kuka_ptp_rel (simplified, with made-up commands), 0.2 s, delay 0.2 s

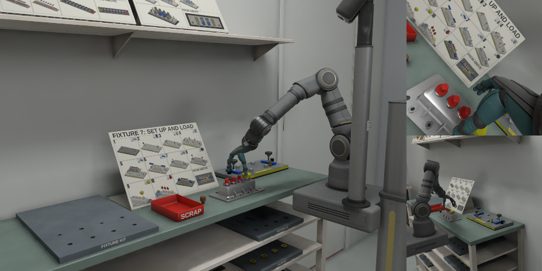R joints 10 19 68 121 -70 50 100, 371 278 94, 0 -1 -100, 100 1 0, 76, tips 13 -5 105, 18 84 106, 4 83 105. Torso joints 536. Base. Camera -618 1314 463, 75 -65 -16, -66 -75 -1

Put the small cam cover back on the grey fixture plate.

PTP_REL {A1 0.32, A2 -0.19, A3 0.12, A4 0.06, A5 0.18, A6 -0.18, A7 -0.24}
GRIP(76.0)
